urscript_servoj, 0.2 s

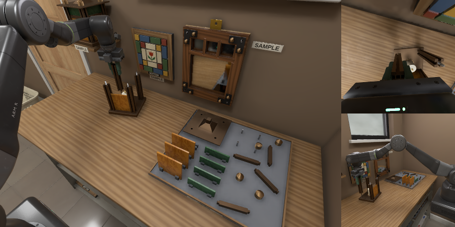R joints -30 67 31 -1 78 11, 740 309 174, 7 2 -100, 32 -95 0, 24. Torso joints 521. Base. Camera 186 -351 596, 64 40 -66, 51 -86 -3
servoj([-0.5180, 1.1645, 0.5460, -0.0149, 1.3559, 0.1939])
rq_move(200)
set_torso([0.521])
set_base([0.000, 0.000, 0.0000])

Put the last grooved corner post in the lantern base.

servoj([-0.5188, 1.1949, 0.5748, -0.0153, 1.2956, 0.1954])
rq_move(254)
